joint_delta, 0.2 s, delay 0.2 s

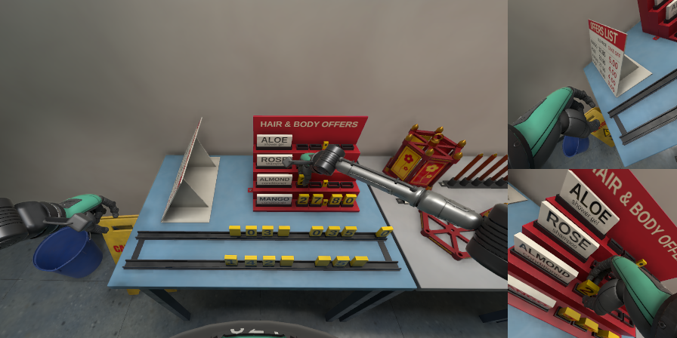R joints 51 38 -71 81 29 -52 54, 574 -178 115, 4 -1 -100, 100 1 4, 25, tips 15 24 124, 23 66 125, 6 63 122, -10 41 60, -22 40 54. L joints 58 102 -91 128 39 -33 55, 344 378 187, 0 0 -100, -100 0 0, 5, tips 15 -39 124, 21 -82 125, 6 -37 72, -10 -40 66, -22 -39 60. Torso joints 427. Base. Head 0 46. Camera 79 0 668, 70 0 -72, 0 -100 0

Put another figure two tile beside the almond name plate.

R506496502490512498489512t500500500i501506501m501518505r500498503l500500505 L500495502496504497497499t500499499i500500500m500500500r500499499l500500500 B500500500
